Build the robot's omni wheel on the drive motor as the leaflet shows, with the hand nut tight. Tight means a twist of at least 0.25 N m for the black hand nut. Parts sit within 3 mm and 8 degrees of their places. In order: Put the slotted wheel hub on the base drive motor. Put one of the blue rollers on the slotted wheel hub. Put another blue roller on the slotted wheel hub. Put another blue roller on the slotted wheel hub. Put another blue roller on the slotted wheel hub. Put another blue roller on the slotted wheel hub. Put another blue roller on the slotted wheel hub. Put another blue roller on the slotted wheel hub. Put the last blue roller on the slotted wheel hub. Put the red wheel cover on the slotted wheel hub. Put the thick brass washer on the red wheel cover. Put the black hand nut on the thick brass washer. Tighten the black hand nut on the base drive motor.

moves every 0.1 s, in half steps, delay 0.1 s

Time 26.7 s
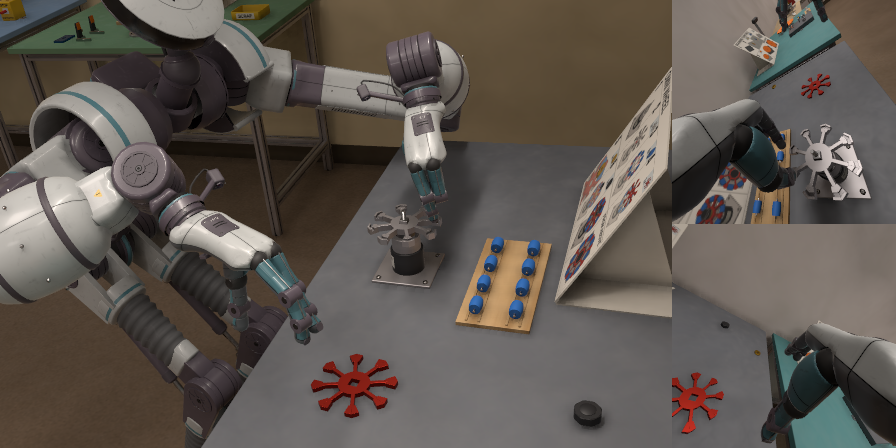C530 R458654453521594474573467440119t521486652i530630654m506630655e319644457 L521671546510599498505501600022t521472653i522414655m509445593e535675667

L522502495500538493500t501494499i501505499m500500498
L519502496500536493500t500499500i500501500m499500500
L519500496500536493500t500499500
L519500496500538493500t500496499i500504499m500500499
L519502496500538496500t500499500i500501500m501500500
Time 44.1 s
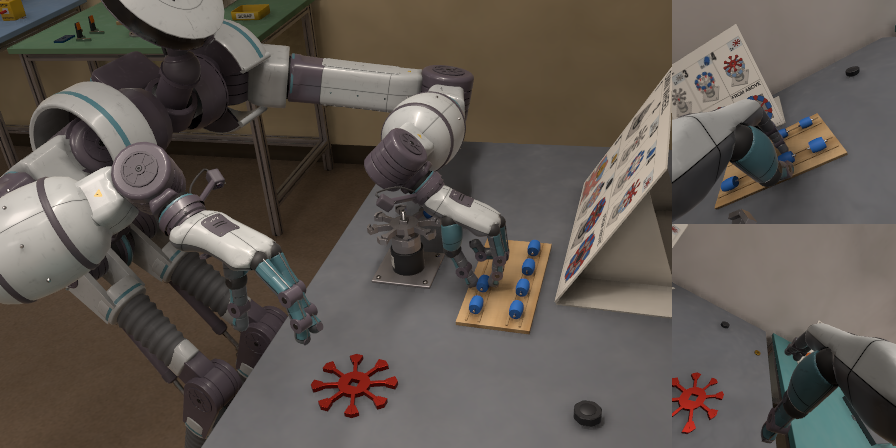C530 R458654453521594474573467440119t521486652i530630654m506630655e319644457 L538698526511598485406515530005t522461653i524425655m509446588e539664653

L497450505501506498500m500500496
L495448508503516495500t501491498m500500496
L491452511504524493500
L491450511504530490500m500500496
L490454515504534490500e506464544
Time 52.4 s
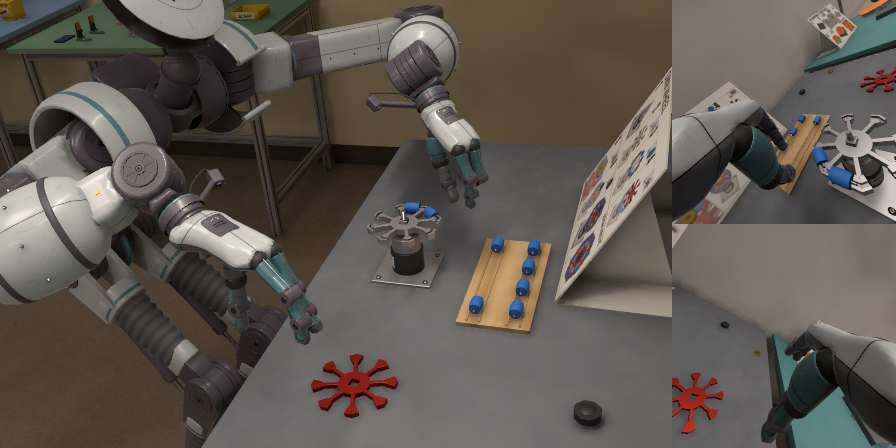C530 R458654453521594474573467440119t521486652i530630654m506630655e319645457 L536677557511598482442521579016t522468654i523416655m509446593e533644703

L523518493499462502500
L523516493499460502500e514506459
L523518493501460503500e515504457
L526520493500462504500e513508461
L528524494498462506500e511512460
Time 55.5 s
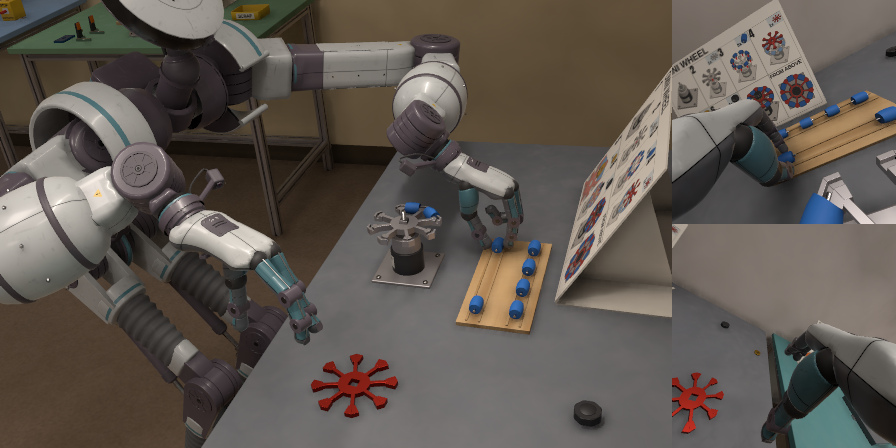C530 R458654453521594474573467440119t521486652i530630654m506630655e319644457 L549699555511598485406515530007t522462654i524424656m509446593e537656686

Lt500494498i501506498m500500497
Lt500490497i501510496m500501496
L500504500t500491497i501509497
L500500500t500490497i501510497m500500496
L497480501m500500496
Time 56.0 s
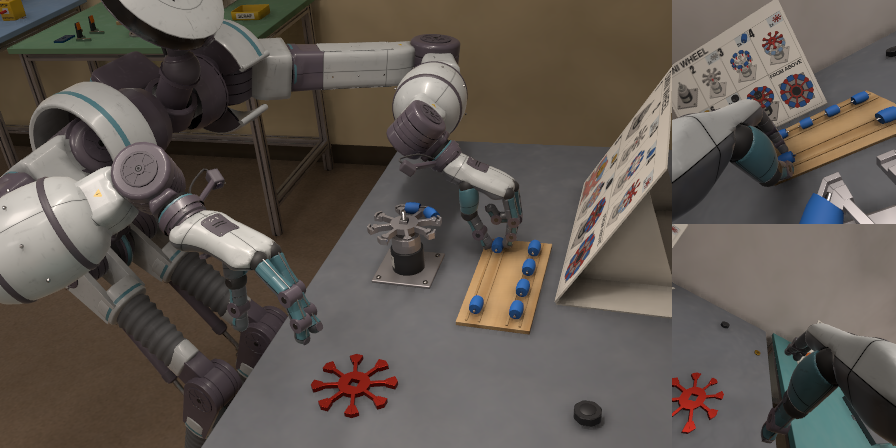C530 R458654453521594474573467440119t521486652i530630654m506630655e319644457 L550699555512598485406516530005t522461653i524425655m509446589e537657686

L494454501501502498500t501490498m500500496e504474498
L485428502502512494500m500500496e504458505
L475418506500520488500e500458514
L462418507499528487500m500500496e496464528
L452422508498532489500e494466536
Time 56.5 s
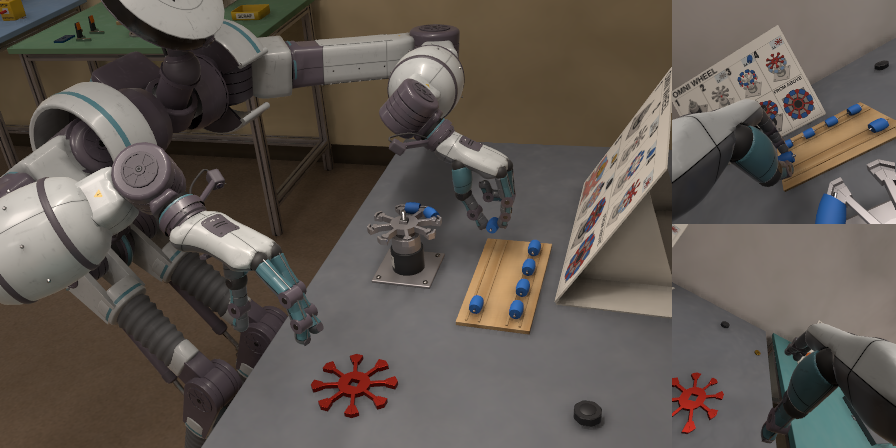C530 R458654453521594474573467440119t521486652i530630654m506630655e319644457 L546683555516597484410521539005t521461653i524425655m509446583e537648689

L445434512496536495500m500499497e488472542
L439448514494536498500e485480554
L437464514493536507500
L435476513493534515500m500499498
L438488513494532520500
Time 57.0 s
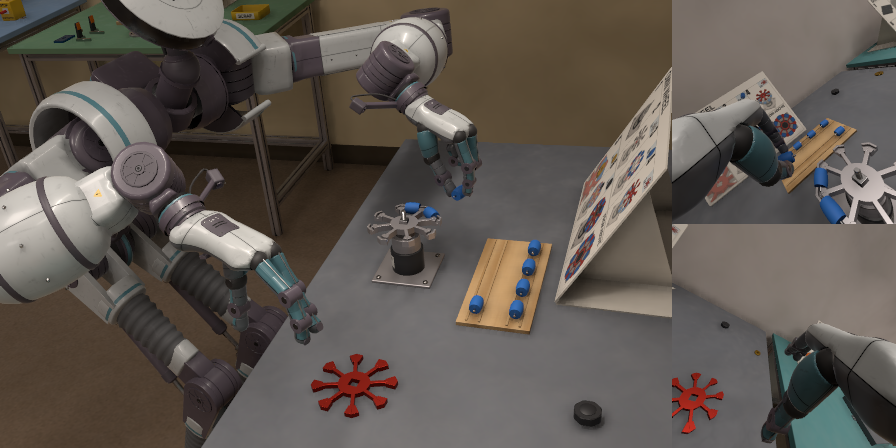C530 R458654453521594474573467440119t521486652i530630654m506630655e319644457 L528668558509596474429524566006t521461653i524425655m509445579e533643701

L440496512495532523500
L442502513497530524500
L441506510498530525500e488500535
L441508510500528526500
L443512509500524526500
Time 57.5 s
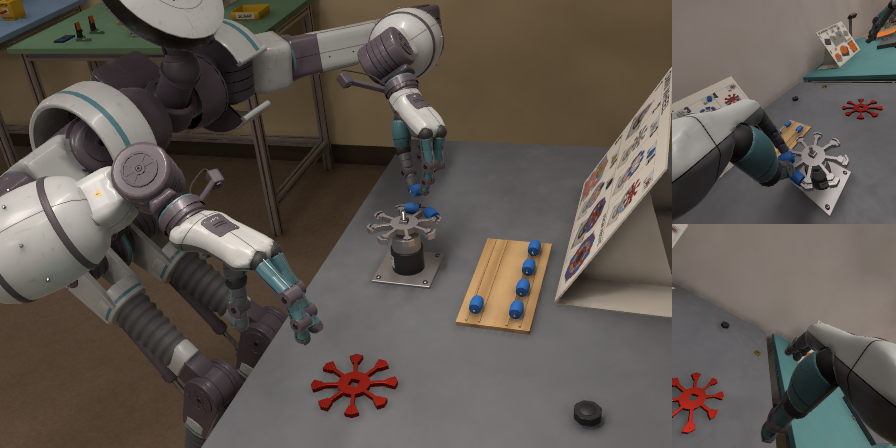C530 R458654453521594474573467440119t521486652i530630654m506630655e319644457 L513668561485595473444515581006t521461653i524425655m509444578e530643709

L452522508500516519500
L465530506500510512500
L482522503
hold
hold
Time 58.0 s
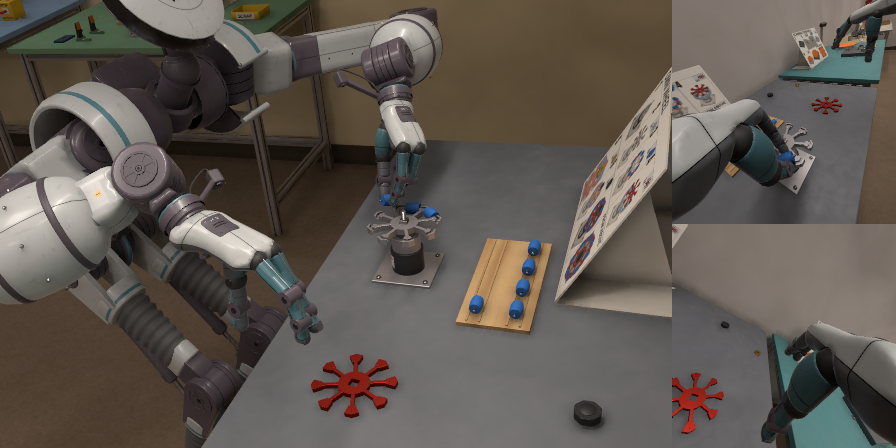C530 R458654453521594474573467440119t521486652i530630654m506630655e319644457 L503673563472593475452509587006t521461653i524425655m509444578e529646711

L500502500
hold
hold
hold
L500506500
L502510501
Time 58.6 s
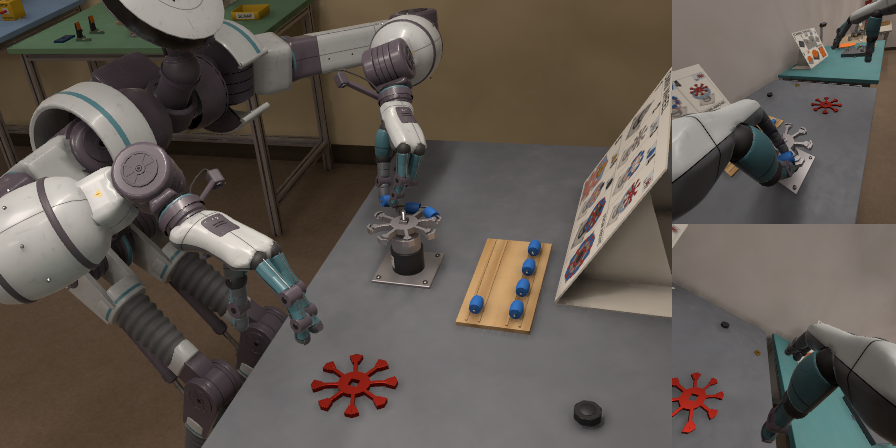C530 R458654453521594474573467440119t521486652i530630654m506630655e319644457 L503674563472593475452508587006t521461653i524425655m509444578e529647711

L502512501
L502508501
L503506502
L505504503501500498500
L502504501503500495500t503490497
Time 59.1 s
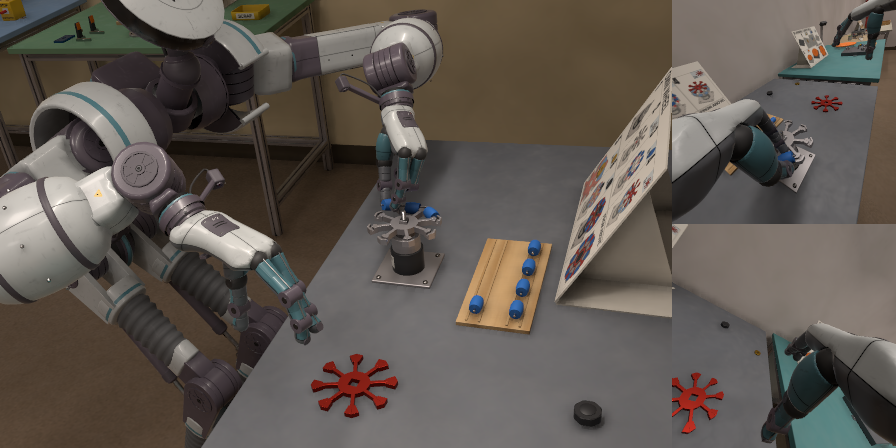C530 R458654453521594474573467440119t521486652i530630654m506630655e319644457 L504676563472593476452508587006t521461653i524425655m509444578e528648712

L498506499505500489500
L493506496509500482500
L492506495510500476500e517484461
L489506495512500474500e518482460
L489504495512500474500e520486461
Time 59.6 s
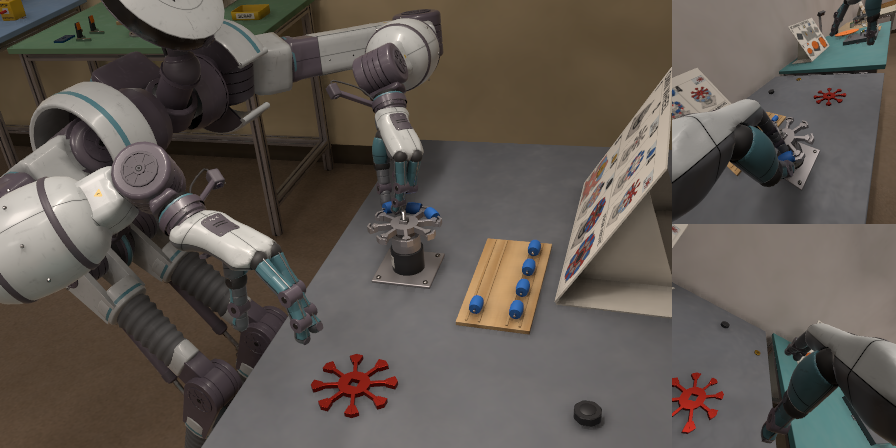C530 R458654453521594474573467440119t521486652i530630654m506630655e319644457 L503678563488598483453510588006t523461653i524425655m509444578e532645705

L492504497508500484500
L497504498
Lt500491498
hold
hold
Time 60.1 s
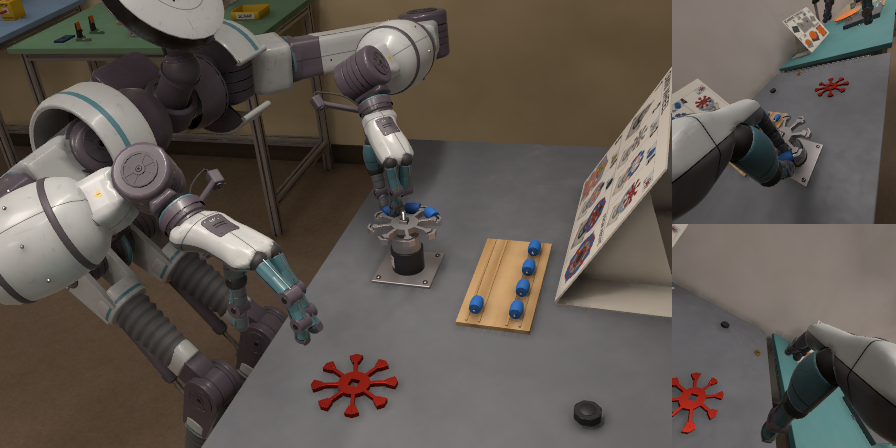C530 R458654453521594474573467440119t521486652i530630654m506630655e319644457 L502679562495599486454510588006t522461653i524425655m509444578e534644701

hold
Lt501495499i501505499
Lt501500500i500499500
Lt500501500
hold
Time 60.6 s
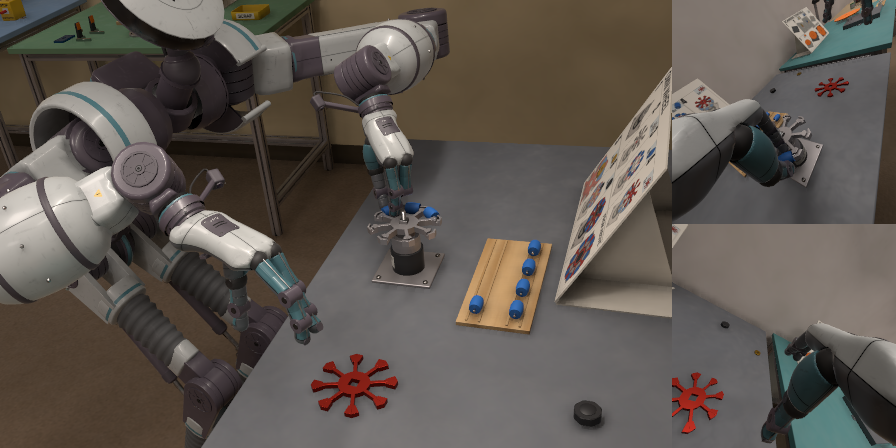C530 R458654453521594474573467440119t521486652i530630654m506630655e319644457 L502678562495599486454510588008t522462653i524423655m509444578e533644701

Lt500501500i500499500
Lt500501500
Lt500504500i499497500
Lt500503500
Li500497500m500500502
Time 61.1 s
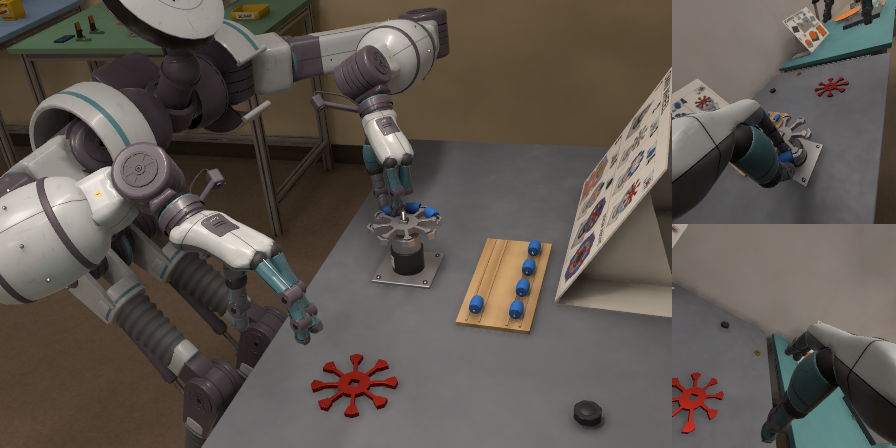C530 R458654453521594474573467440119t521486652i530630654m506630655e319644457 L502679562495599486454510588013t522465653i523421655m509444578e533644701

Lt500499500m500501506
L500496500m500500505
L500492500m500499504
L500484500m500500503
L500476500t499500500
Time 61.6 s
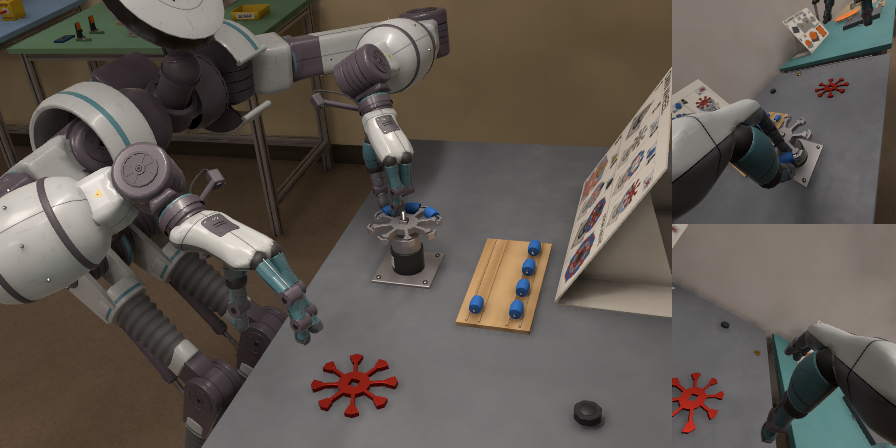C530 R458654453521594474573467440119t521486652i530630654m506630655e319644457 L502677562495599486454510588013t522465653i523419655m509444584e534643701

L509466496t499503500i499498500m500503506
L525460490498500499500i499497500m500501506
L543464480495494497500m500500506
L556474471492486495500e505492489
L563484460488478490500e508496479
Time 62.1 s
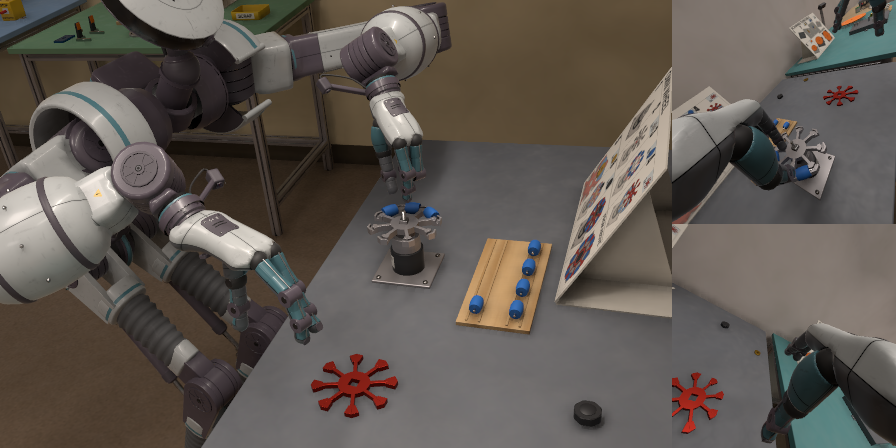C530 R458654453521594474573467440119t521486652i530630654m506630655e319644457 L510668558498598483450514586016t521468653i523416655m509446592e534640699

L564492451484472488500
L558498442485470486500
L552504436488468485500
L545508429492466486500e524512406
L538514425496464488500e522508391
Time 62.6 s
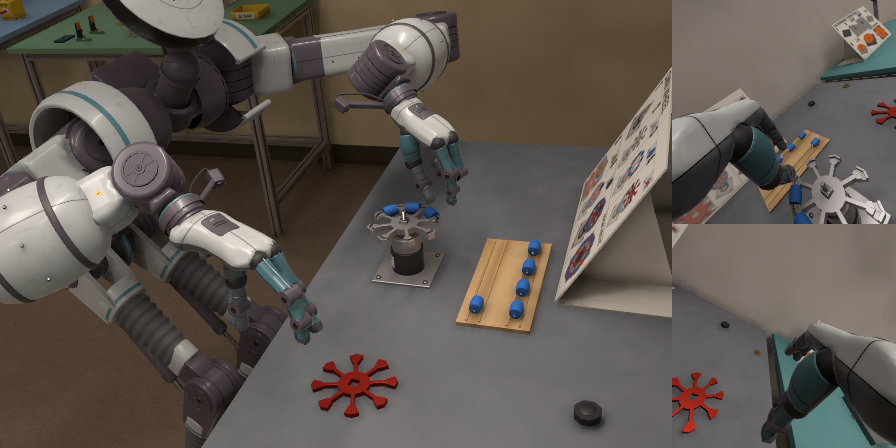C530 R458654453521594474573467440119t521486652i530630654m506630655e319645457 L528668541516595475429529565016t521468653i523416655m509446593e539643682

L531518420500464493500e517506376
L523526415506464499500e512504365
L516534415511466502500e505504361
L509542418511466505500e495508362
L505554425512468507500e490514378
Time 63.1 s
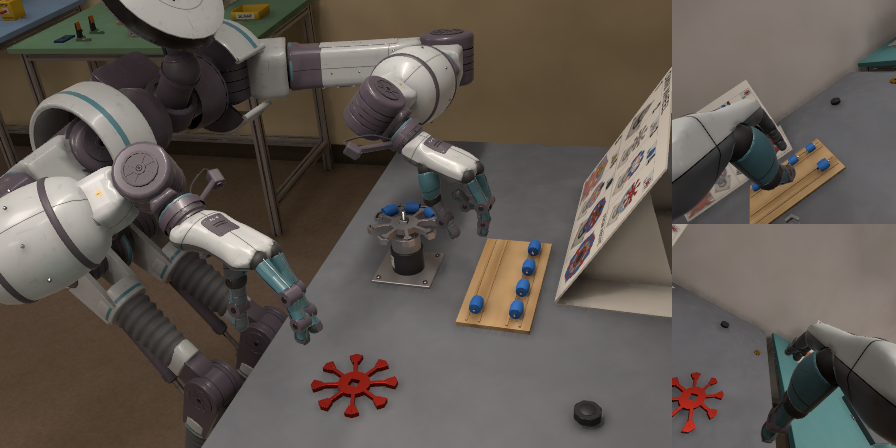C530 R458654453520594474573467440119t521486652i530630654m506630655e320645457 L533675522520597486413524544016t521468653i523416655m509446593e541645649

L499562433512470510500e484522391
L498566451508478510500e483528418
L498562470504486505500
L499544487502494501500
L498520496
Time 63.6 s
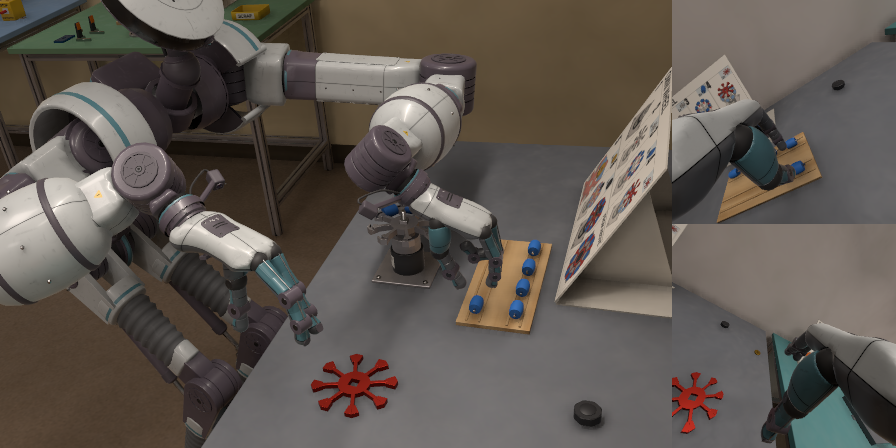C530 R458654453521594474573467440119t521486652i530630654m506630655e319645457 L533691511515599495406515530016t521468653i523416655m509446593e538651631

hold
hold
hold
hold
hold
L502514501
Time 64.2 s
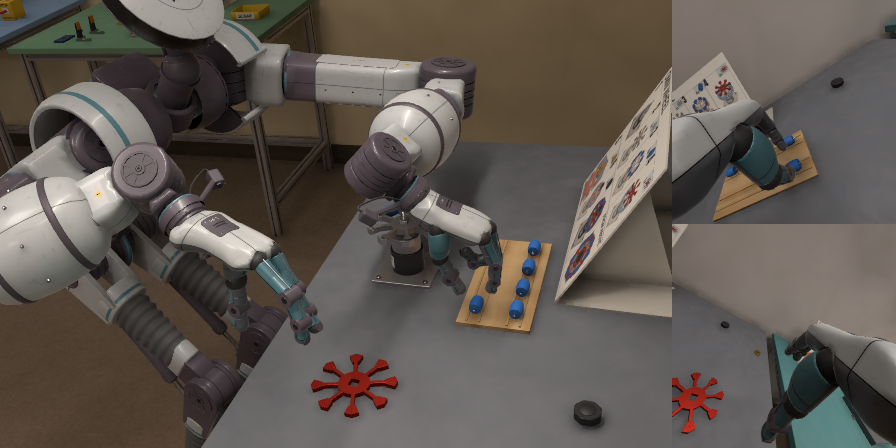C530 R458654453521594474573467440119t521486652i530630654m506630655e319644457 L532691511515599495406516530016t521468653i523416655m509446593e538652630

L501530503
L499538502
L500534500e499512502
L500520500
L500506500
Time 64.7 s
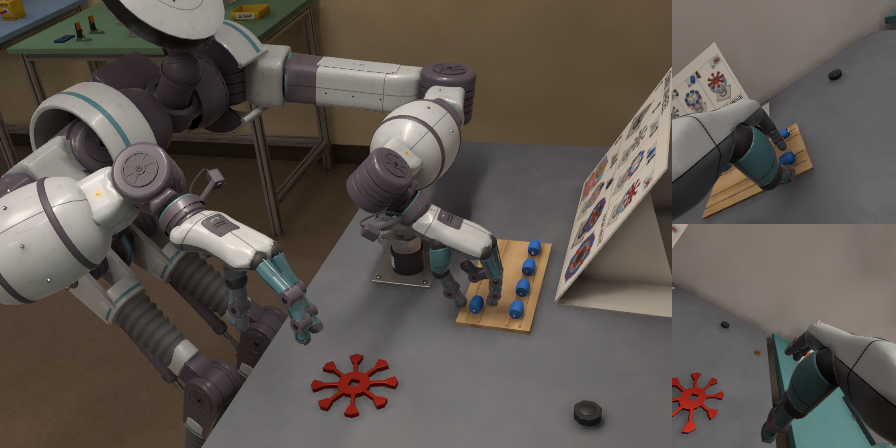C530 R458654453521594474573467440119t521486652i530630654m506630655e319645457 L533699511515599495406516530017t521468653i523416655m509446593e538655631

hold
Lt500497500i500504500
Lt500494500i501507500
Lt500499500i501507500
Li501507500
